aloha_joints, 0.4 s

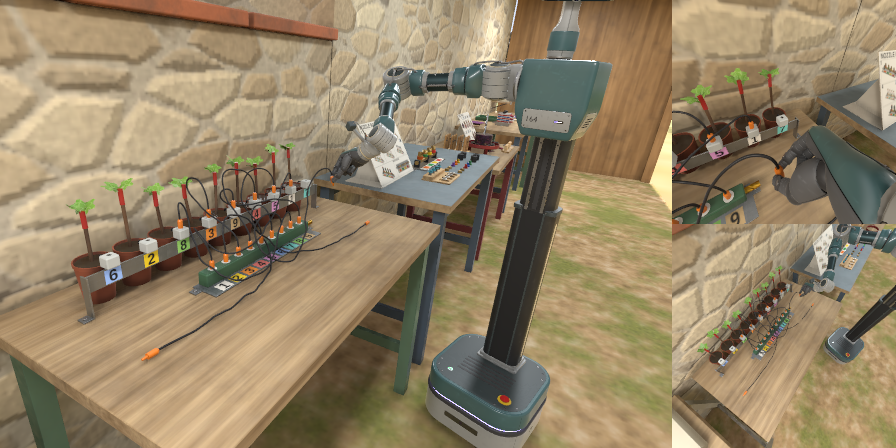R joints 76 76 -107 106 -144 91 -3, 452 -504 191, 48 -29 -83, -52 -86 0, 1, tips 15 35 124, 16 59 126, 7 44 64, -10 42 57, -21 41 52. Torso joints 829. Base. Camera 1420 433 558, -68 -64 -37, -70 71 6
[1.333, 1.327, -1.865, 1.858, -2.511, 1.582, -0.049, 0.01, 0.015, 0.035, 0.124, 0.016, 0.059, 0.126, 0.007, 0.044, 0.064, -0.010, 0.042, 0.057, -0.021, 0.041, 0.052, 0.829, 0.000, 0.000, 0.000]

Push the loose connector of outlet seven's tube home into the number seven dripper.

[1.271, 1.429, -1.871, 1.785, -2.605, 1.476, 0.036, 0.01, 0.017, 0.045, 0.121, 0.018, 0.049, 0.123, 0.007, 0.044, 0.064, -0.011, 0.043, 0.056, -0.022, 0.042, 0.052, 0.829, 0.000, 0.000, 0.000]
